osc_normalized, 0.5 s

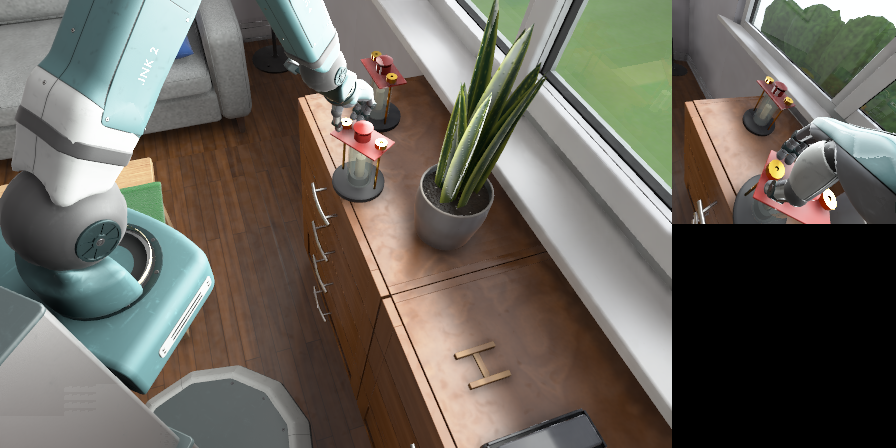R 622 -123 165, 5 14 -99, 89 -45 -1, 34, tips 15 23 124, 21 71 125, 4 74 125. Base. Camera -91 -354 810, 56 19 -80, 36 -93 3

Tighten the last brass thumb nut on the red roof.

[-0.157, 0.034, 0.297, -0.093, 0.040, 0.150, -0.06, -0.002, -0.053, 0.000, 0.000, 0.052, 0.000, 0.000, 0.034, 0.001, 0.000, 0.000, 0.000]
